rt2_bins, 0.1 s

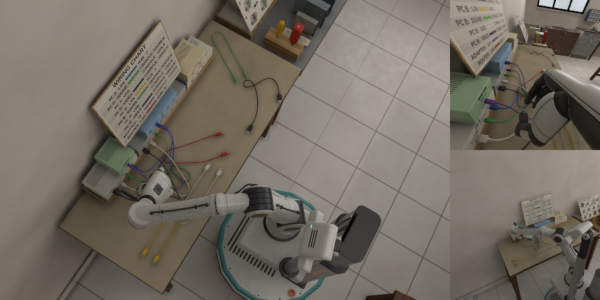R 622 193 134, 43 -10 -90, -21 -98 1, 8, tips 24 45 154, 25 88 156, 9 61 106, -14 57 94, -30 56 85. Base. Camera 181 516 1973, 13 -31 -94, -85 -52 6

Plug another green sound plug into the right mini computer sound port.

0 128 128 128 128 128 128 239 128 128 128 128 128 128 128 128 128 128 128 128 128 128 128 133 106 128
